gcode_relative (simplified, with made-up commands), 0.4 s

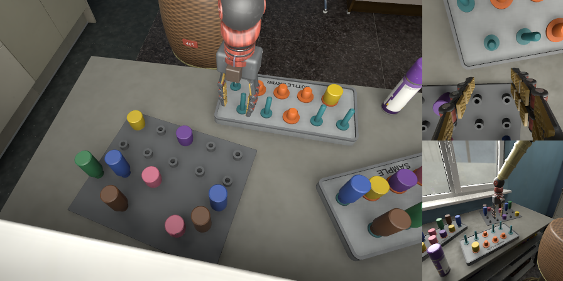R 489 280 129, 0 1 -100, -1 100 1, 61. Base. Camera 932 406 711, -46 -22 -86, -37 93 -4

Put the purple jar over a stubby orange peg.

G91 G1 X57.8 Y-75.9 Z-17.7
